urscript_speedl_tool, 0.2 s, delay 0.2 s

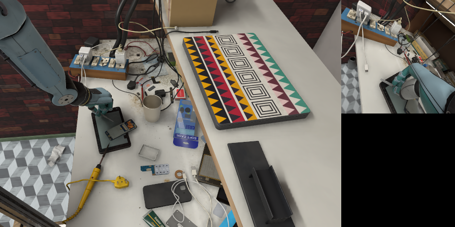R -205 722 610, 1 100 0, 63 0 78, 0, tips 15 39 125, 24 53 126, 6 54 125, -10 41 59, -21 41 54. Camera 1521, 5 76 65, 100 -6 0

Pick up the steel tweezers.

speedl(in_tool([0.010, -0.010, 0.001, 0.01, 0.00, -1.07]), a=5)
rq_move(255)
set_thumb([0.000, 0.000, 0.000])
set_index([0.000, 0.000, 0.000])
set_middle([0.000, 0.000, 0.000])
set_ring([0.000, 0.000, 0.000])
set_little([0.000, 0.000, 0.000])
